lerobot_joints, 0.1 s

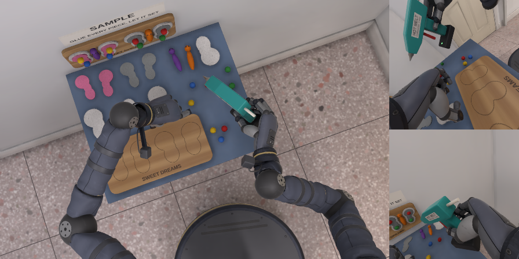R joints 29 9 -48 128 -27 -91 100, 532 -15 953, 68 49 -55, 69 -69 24, 22, tips 16 28 124, 20 65 125, 3 64 125, -13 63 121, -28 62 109. L joints 53 44 -46 92 89 -78 -42, 543 182 836, 0 0 -100, -22 98 0, 30, tips 16 -16 107, 16 -78 107, 6 -43 74, -10 -40 66, -22 -39 60. Torso joints 598. Base. Camera 318 136 2164, 14 -2 -99, -13 -99 0
{"right_j1.pos": 28.8, "right_j2.pos": 9.1, "right_j3.pos": -47.8, "right_j4.pos": 127.7, "right_j5.pos": -26.9, "right_j6.pos": -91.0, "right_j7.pos": 99.7, "right_grip.pos": 23, "right_thumb_x.pos": 16.4, "right_thumb_y.pos": 28.1, "right_thumb_z.pos": 124.1, "right_index_x.pos": 20.0, "right_index_y.pos": 65.4, "right_index_z.pos": 125.4, "right_middle_x.pos": 3.2, "right_middle_y.pos": 64.1, "right_middle_z.pos": 125.2, "right_ring_x.pos": -12.9, "right_ring_y.pos": 62.6, "right_ring_z.pos": 121.5, "right_little_x.pos": -27.8, "right_little_y.pos": 61.5, "right_little_z.pos": 109.0, "left_j1.pos": 52.7, "left_j2.pos": 43.7, "left_j3.pos": -46.3, "left_j4.pos": 92.0, "left_j5.pos": 88.5, "left_j6.pos": -77.5, "left_j7.pos": -42.2, "left_grip.pos": 31, "left_thumb_x.pos": 15.9, "left_thumb_y.pos": -15.7, "left_thumb_z.pos": 107.2, "left_index_x.pos": 16.0, "left_index_y.pos": -77.5, "left_index_z.pos": 107.3, "left_middle_x.pos": 6.3, "left_middle_y.pos": -43.5, "left_middle_z.pos": 74.5, "left_ring_x.pos": -9.9, "left_ring_y.pos": -40.3, "left_ring_z.pos": 66.1, "left_little_x.pos": -21.6, "left_little_y.pos": -39.4, "left_little_z.pos": 59.5, "t1.pos": 597.9, "forward.pos": 0.0, "left.pos": 0.0, "turn_left.pos": 0.0}

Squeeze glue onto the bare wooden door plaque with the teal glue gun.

{"right_j1.pos": 35.2, "right_j2.pos": 14.3, "right_j3.pos": -43.6, "right_j4.pos": 127.9, "right_j5.pos": -9.5, "right_j6.pos": -88.0, "right_j7.pos": 90.2, "right_grip.pos": 7, "right_thumb_x.pos": 17.5, "right_thumb_y.pos": 61.1, "right_thumb_z.pos": 110.2, "right_index_x.pos": 20.2, "right_index_y.pos": 46.2, "right_index_z.pos": 118.2, "right_middle_x.pos": 3.9, "right_middle_y.pos": 54.9, "right_middle_z.pos": 121.9, "right_ring_x.pos": -11.8, "right_ring_y.pos": 58.9, "right_ring_z.pos": 119.8, "right_little_x.pos": -27.8, "right_little_y.pos": 61.2, "right_little_z.pos": 108.9, "left_j1.pos": 52.7, "left_j2.pos": 43.8, "left_j3.pos": -46.2, "left_j4.pos": 92.1, "left_j5.pos": 88.6, "left_j6.pos": -77.6, "left_j7.pos": -42.0, "left_grip.pos": 31, "left_thumb_x.pos": 15.7, "left_thumb_y.pos": -15.4, "left_thumb_z.pos": 107.4, "left_index_x.pos": 15.8, "left_index_y.pos": -77.7, "left_index_z.pos": 107.3, "left_middle_x.pos": 6.3, "left_middle_y.pos": -43.4, "left_middle_z.pos": 74.5, "left_ring_x.pos": -9.9, "left_ring_y.pos": -40.1, "left_ring_z.pos": 66.7, "left_little_x.pos": -21.2, "left_little_y.pos": -39.6, "left_little_z.pos": 59.6, "t1.pos": 597.3, "forward.pos": 0.0, "left.pos": 0.0, "turn_left.pos": 0.0}
